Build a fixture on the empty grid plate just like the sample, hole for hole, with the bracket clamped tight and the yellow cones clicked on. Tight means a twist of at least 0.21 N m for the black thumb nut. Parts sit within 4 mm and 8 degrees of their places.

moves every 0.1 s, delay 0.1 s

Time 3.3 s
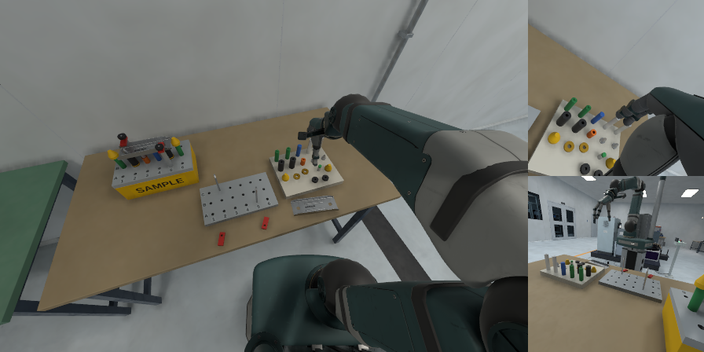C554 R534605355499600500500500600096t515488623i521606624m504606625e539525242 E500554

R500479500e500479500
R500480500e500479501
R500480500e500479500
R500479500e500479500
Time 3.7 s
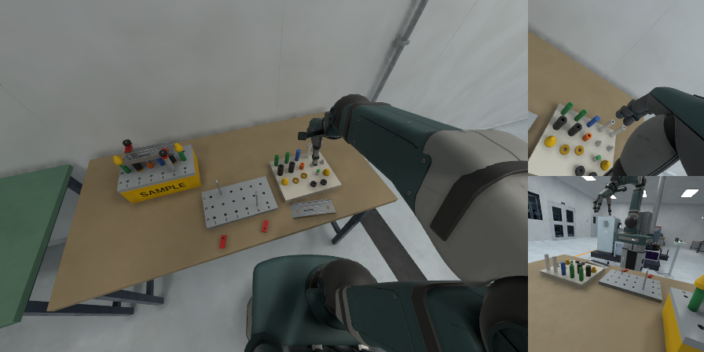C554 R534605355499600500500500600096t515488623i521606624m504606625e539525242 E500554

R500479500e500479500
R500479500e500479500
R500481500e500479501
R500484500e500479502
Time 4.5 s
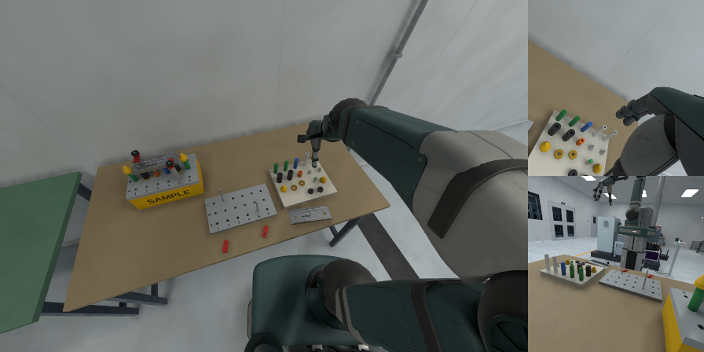C554 R533607355499600500500500600096t515488623i521606624m504606625e539526243 E500554

hold
hold
R494505506500498500500
R486513510500496500500
R477523509500493500500
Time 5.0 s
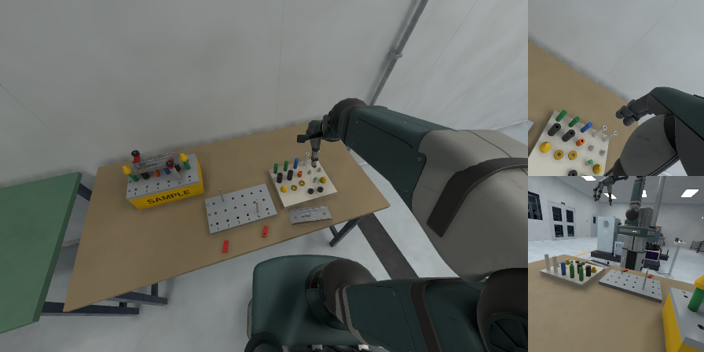C554 R532609357499600500498500600096t515488623i521606624m504606625e539526247 E500554

R470530504500491500500
R465534499500490500500
R462537496500490500500
R461539495501489501500
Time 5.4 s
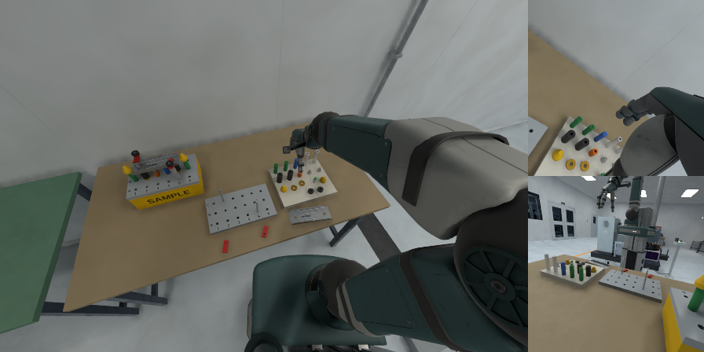C554 R520622358500600499485501599096t515488623i521606624m504606625e539525257 E500554

R461539495501489501500
R461539495500490500500
R460539495500490500500
R460539495500490501500
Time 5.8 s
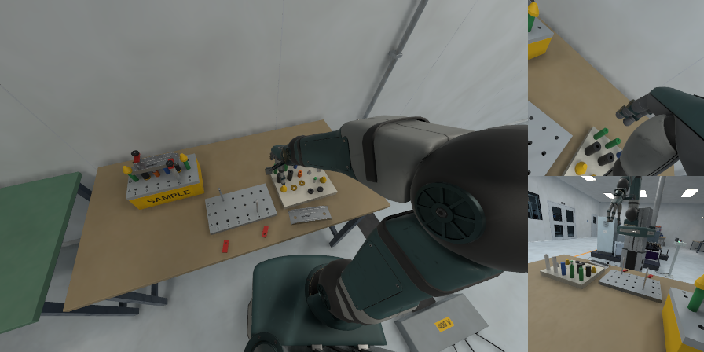C554 R504638357500600500470501595096t515488623i521606624m504606625e535526271 E500554

R462537495500491501500
R468532495500492501500
R475524496501494500500
R485514497500496501500
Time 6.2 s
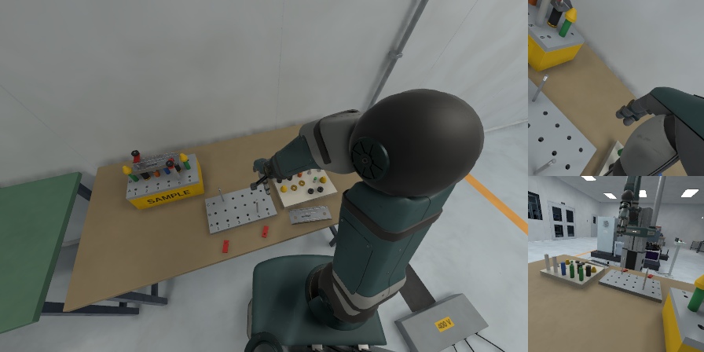C554 R491653355501600500458501591096t515488623i521606624m504606625e527529284 E500554

R493504498500499501500
R498500499
hold
hold
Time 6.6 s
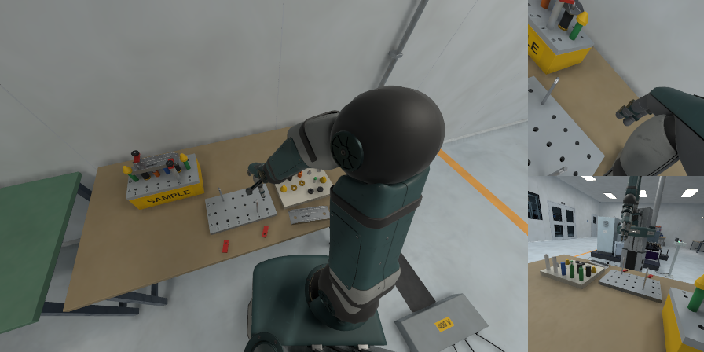C554 R488655355500600500457500590096t515488623i521606624m504606625e526530286 E500554

B500500496
B500500488
B500500478
B500500469
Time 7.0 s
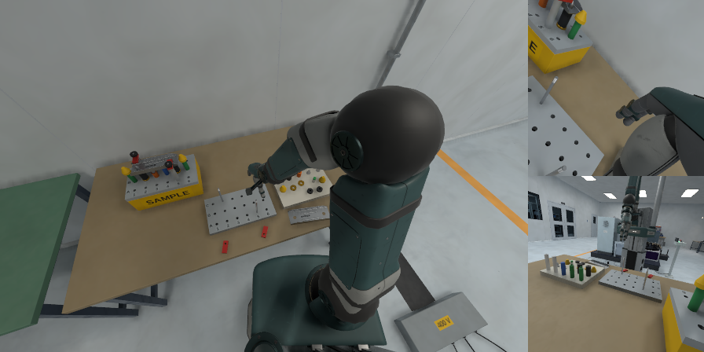C554 R488655355500600500457500590096t515488623i521606624m504606625e526530286 E500554

B500500461
R501500500 B500500453
B500500446
R501500501500500500500 B500500439
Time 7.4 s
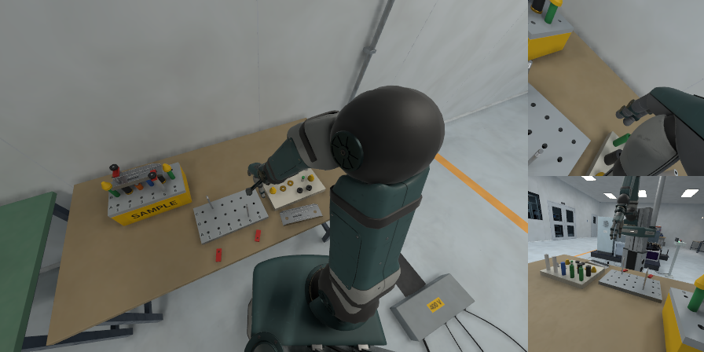C554 R488655355500600500457500590096t515488623i521606624m504606625e527530286 E500554

B500500433
B500500428
B500500423
R501499500 B500500420
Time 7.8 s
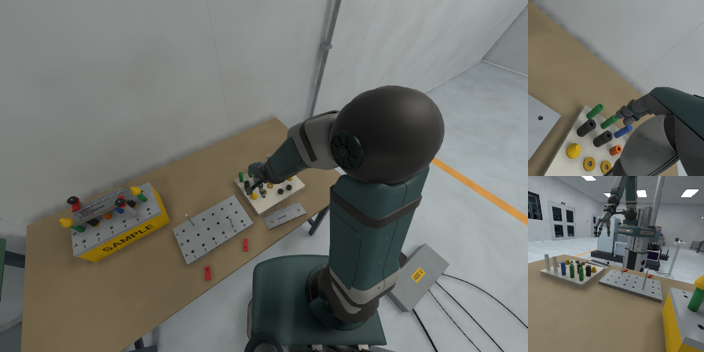C554 R488655355500600500457500590096t515488623i521606624m504606625e527530286 E500554

B500500418
B500500417
B500500416
B500500417
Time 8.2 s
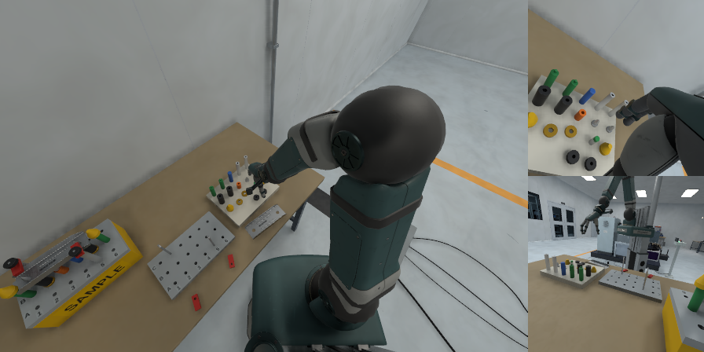C554 R488655355500600500457500590096t515488623i521606624m504606625e527530286 E500554

B500500418
B500500421
B500500423
B500500428
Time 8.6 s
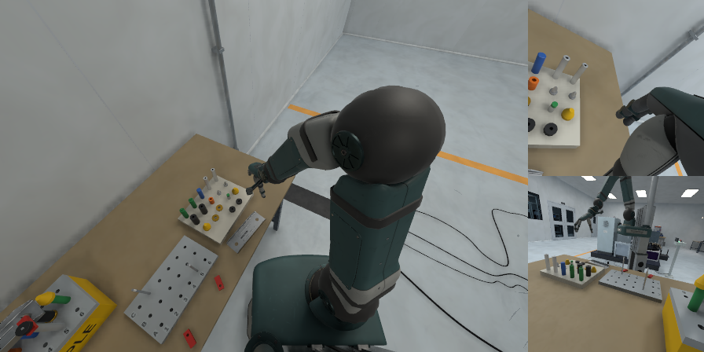C554 R488655355500600500457500590096t515488623i521606624m504606625e527530286 E500554

B500500434
B500500440
R500500500 B500500447
B500500454
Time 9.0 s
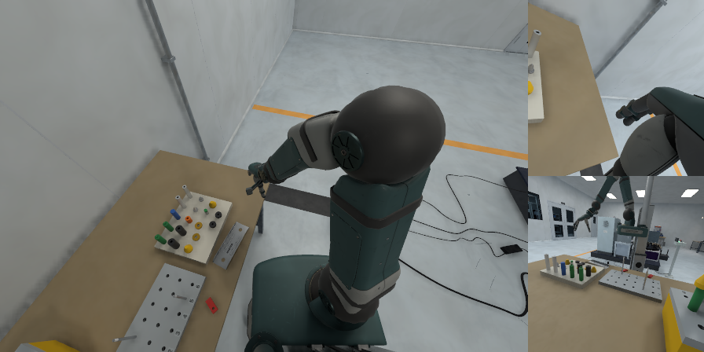C554 R488655355500600500457500590096t515488623i521606624m504606625e527530286 E500554

B500500461
R500500499 B500500470
B500500479
B500500488
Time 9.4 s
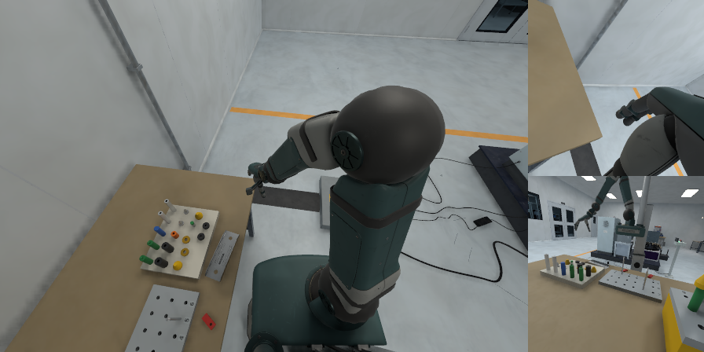C554 R488655355500600500457500590096t515488623i521606624m504606625e526530285 E500554

R499500500 B502500495
B511500495
B524500490
B538499483
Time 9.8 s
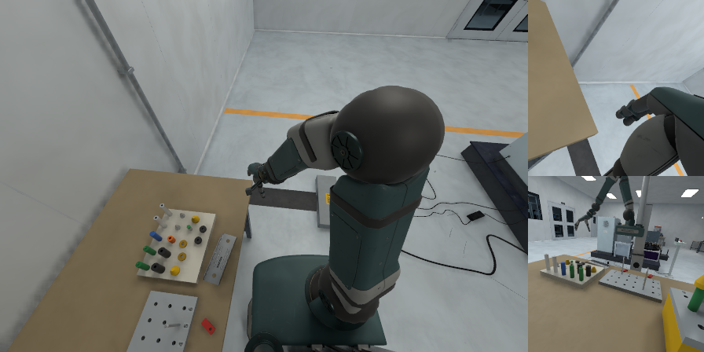C554 R488655355500600500456500590096t515488623i521606624m504606625e526530289 E500554

B549499478
R501500502 B557499475
B561499473
B562498471
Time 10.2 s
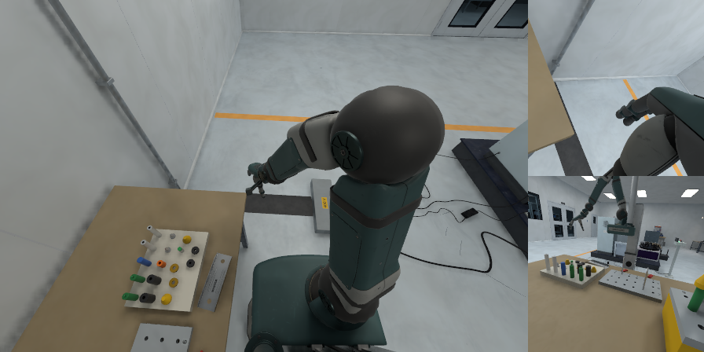C554 R488655355500600500457500590096t515488623i521606624m504606625e527530289 E500554

B559498473
B552499477
B542499483
B528500487
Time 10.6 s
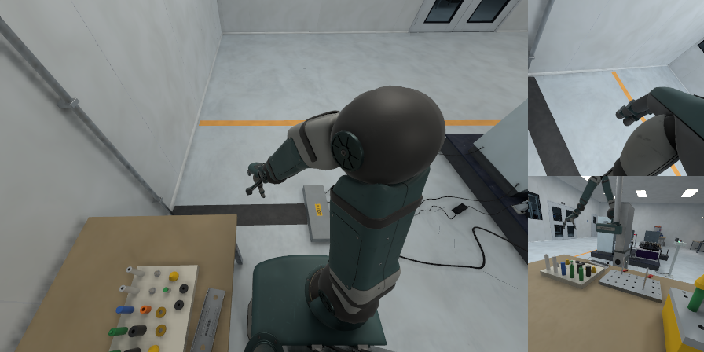C554 R488655354500600500457500590096t515488623i521606624m504606625e526530287 E500554

R500499498 B514500494
R500499497 B504500501
B500500509
B499500519
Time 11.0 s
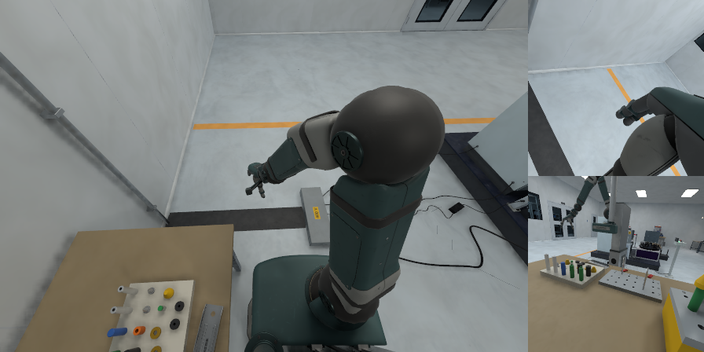C554 R488655355500600500457500590096t515488623i521606624m504606625e526530285 E500554

B500500528
R499500500 B500500536
B500500544
B500500552
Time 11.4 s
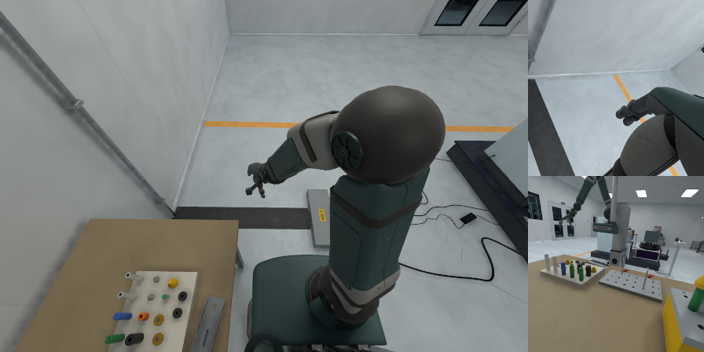C554 R488655355500600500456500590096t515488623i521606624m504606625e525530285 E500554

B500500559
B500500564
B500500570
R500500499500499500500 B500500575
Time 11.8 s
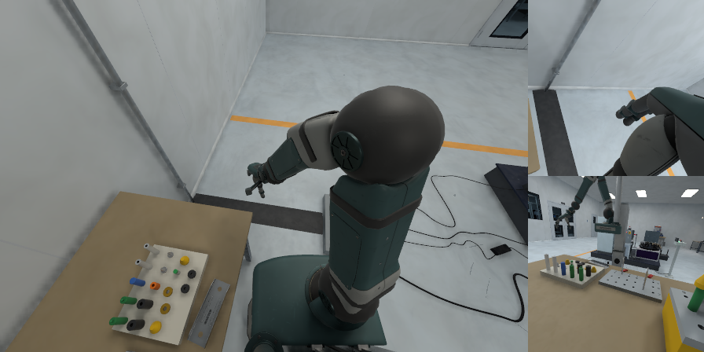C554 R488655355500600500456500590096t515488623i521606624m504606625e525530285 E500554

B500500579
B500500581
R500500500 B500500583
B500500584
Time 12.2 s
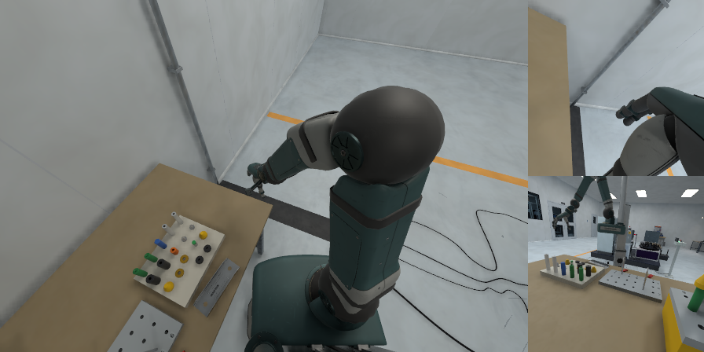C554 R488655354500600500456500590096t515488623i521606624m504606625e525530285 E500554

B500500584
B500500583
B500500581
B500500578
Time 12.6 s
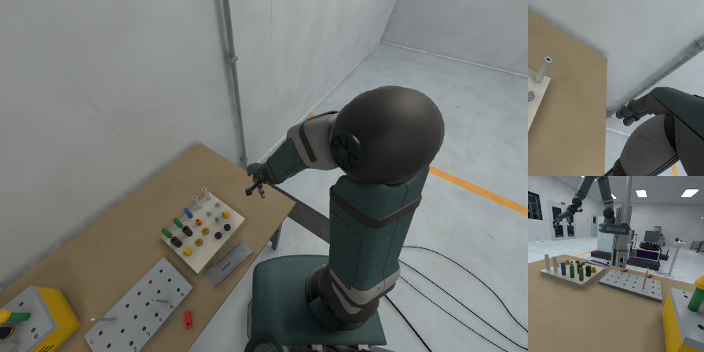C554 R488655354500600500456500590096t515488623i521606624m504606625e525530285 E500554

B500500574
B500500570
R500500500500500500500 B500500563
B500500557
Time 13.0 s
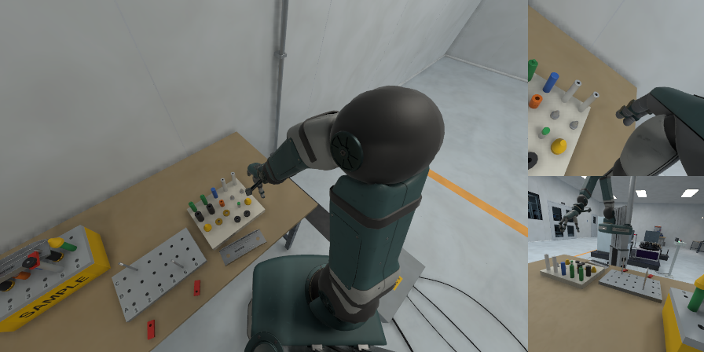C554 R488655354500600500456500590096t515488623i521606624m504606625e525530285 E500554

B500500550
B500500543
B500500535
B500500526
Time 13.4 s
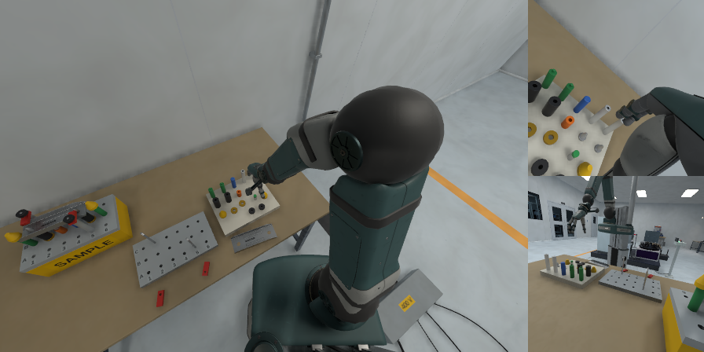C554 R488655355500600500456500590096t515488623i521606624m504606625e525530286 E500554

R501500500 B500500517
R501500501 B500500508
hold
hold
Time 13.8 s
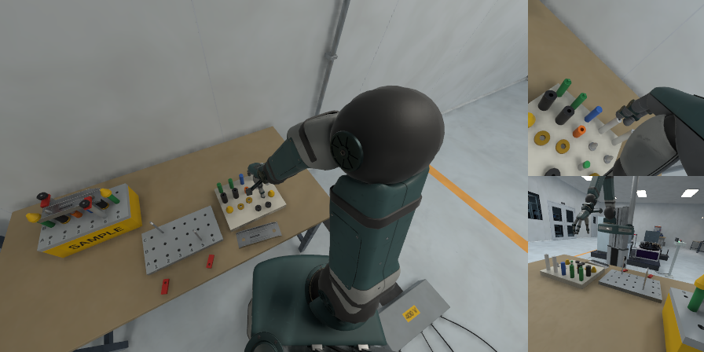C554 R488655355500600500456500590096t515488623i521606624m504606625e526530286 E500554

hold
hold
Ri499500500m500490500
Ri497500500m500466493
Ri495500500m501445471
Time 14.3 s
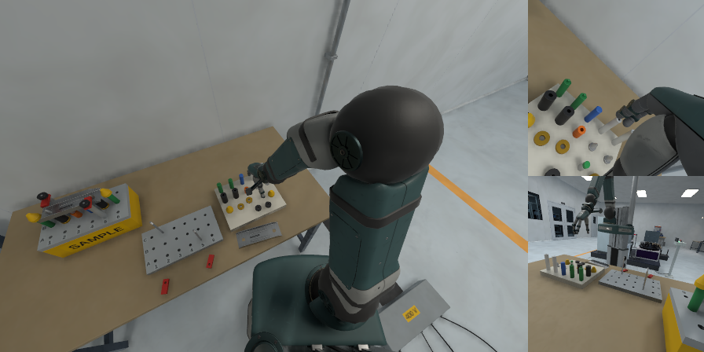C554 R488655355500600500456500590096t515488623i520606624m504591624e526530286 E500554

Ri495500500m502452457
Rm502475462
hold
Rm500498493
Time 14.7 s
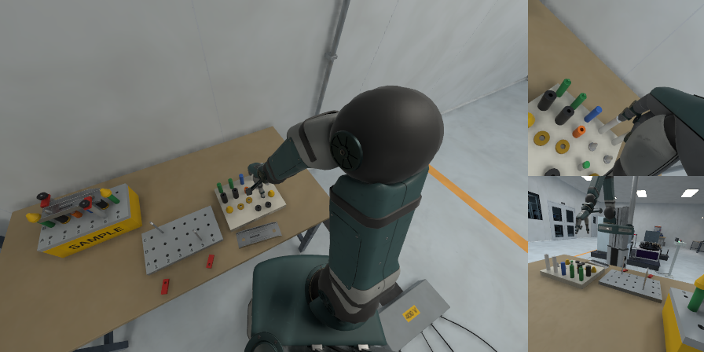C554 R488655355500600500456500590072t515488623i515605624m506544579e526530286 E500554

Rm500499495
hold
R498502500500499500500t500507502i500488502
R492509501501496499500t500512501i500483498
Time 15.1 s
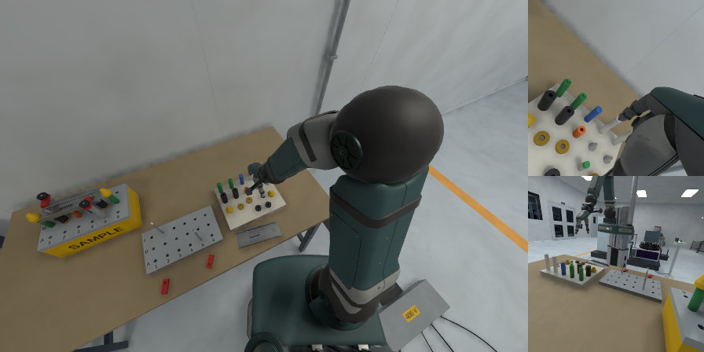C554 R488655355500600500456500590069t515489623i515602625m506543574e526530286 E500554

R484518503502493498500i500485496
R476529504502489496500t500510499i500487486
R470537505503486495500t500509494i501488485
R466542505504485495500t500512487i500496492
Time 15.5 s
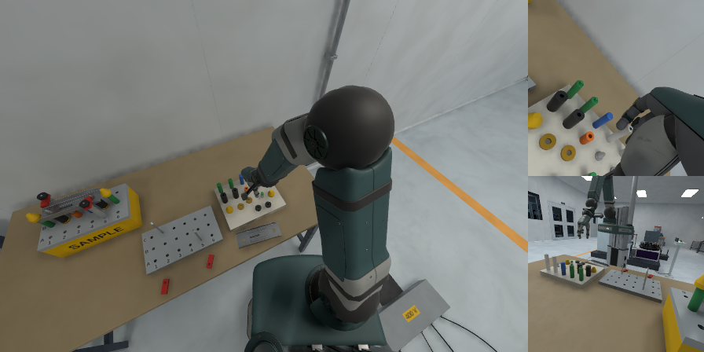C554 R479667357506600503443500582042t515504623i516579612m506543574e517536297 E500554

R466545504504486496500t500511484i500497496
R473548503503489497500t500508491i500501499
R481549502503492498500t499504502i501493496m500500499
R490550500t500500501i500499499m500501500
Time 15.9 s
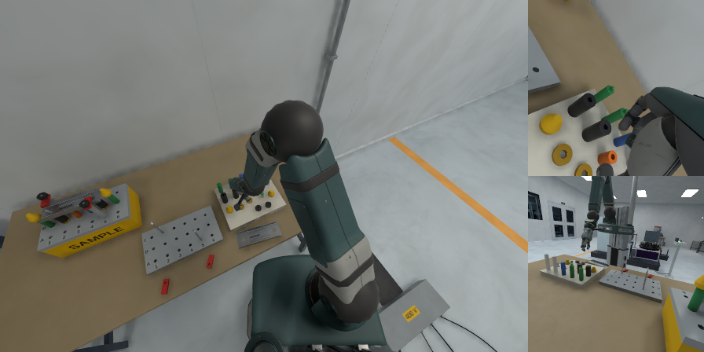C554 R468687359510599509430501571029t516516611i516576608m506543574e504551310 E500554

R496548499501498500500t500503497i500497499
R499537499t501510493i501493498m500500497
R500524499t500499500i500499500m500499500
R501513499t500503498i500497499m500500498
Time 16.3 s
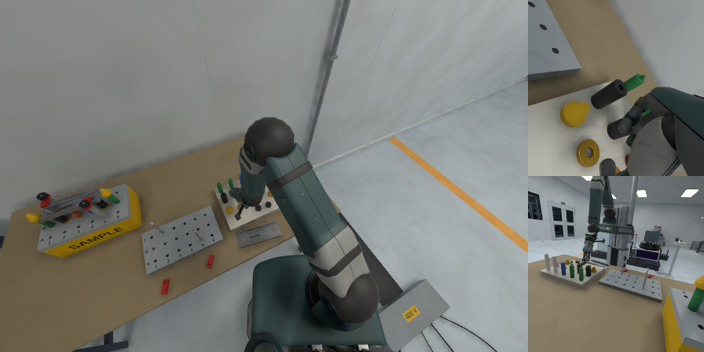C554 R467703358510599510428500570020t516522608i517570606m506543573e497564318 E500554

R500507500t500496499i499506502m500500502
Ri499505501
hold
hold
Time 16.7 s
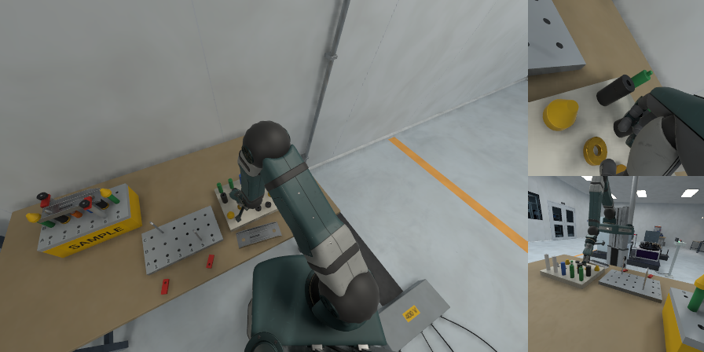C554 R467705359510599510429500570027t516518607i516576608m506543574e497566319 E500554

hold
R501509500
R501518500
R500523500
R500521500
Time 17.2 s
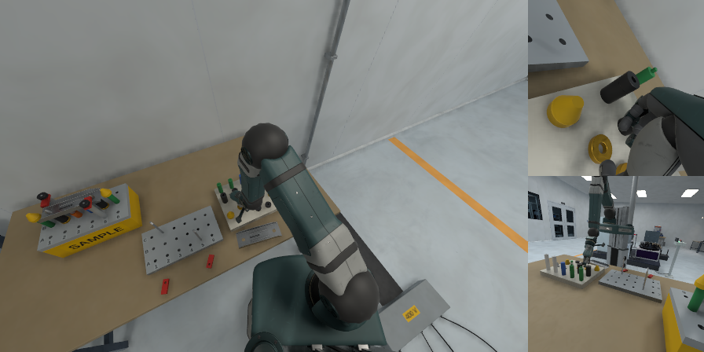C554 R467709359510599510429500570027t516518607i516576608m506543574e495571322 E500554

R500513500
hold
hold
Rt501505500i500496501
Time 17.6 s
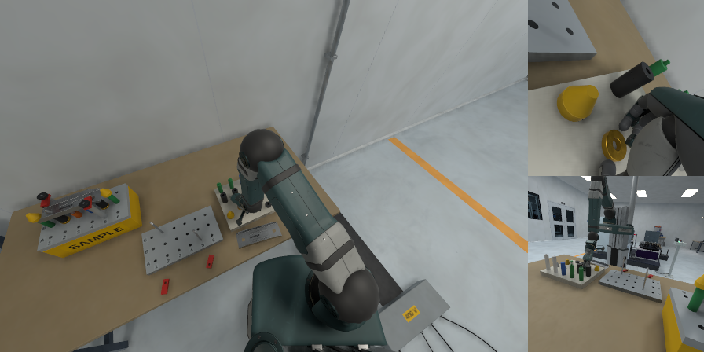C554 R467714359510599510429500570027t516518607i516576607m506543574e494574323 E500554

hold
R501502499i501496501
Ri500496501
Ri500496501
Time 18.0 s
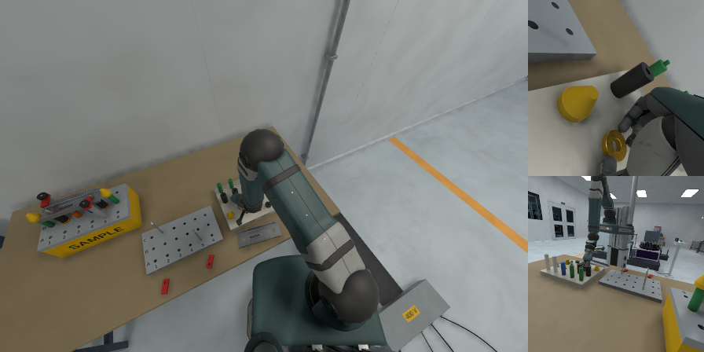C554 R467713359510599510429499570021t517522607i517573607m506543574e494574323 E500554

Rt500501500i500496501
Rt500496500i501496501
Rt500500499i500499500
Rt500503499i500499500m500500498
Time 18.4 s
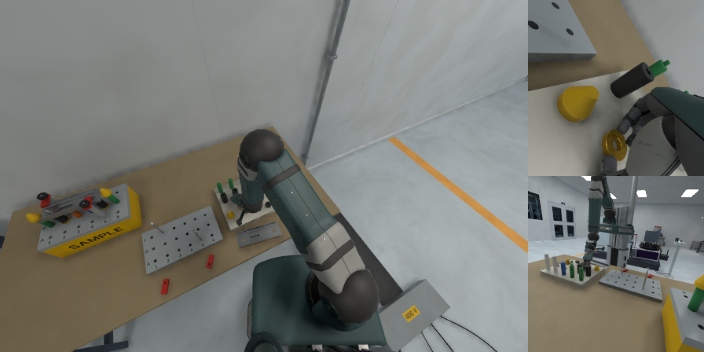C554 R467713359509599510429499570020t516521606i517569607m506543574e494574323 E500554

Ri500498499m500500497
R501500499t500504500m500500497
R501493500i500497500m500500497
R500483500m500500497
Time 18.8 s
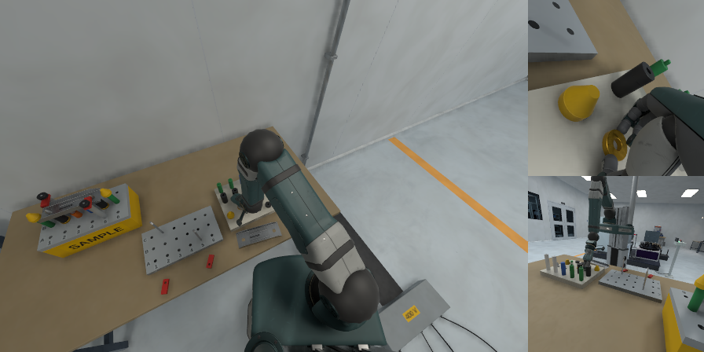C554 R467713358510599510429500570018t516523606i517569607m506544571e495573322 E500554

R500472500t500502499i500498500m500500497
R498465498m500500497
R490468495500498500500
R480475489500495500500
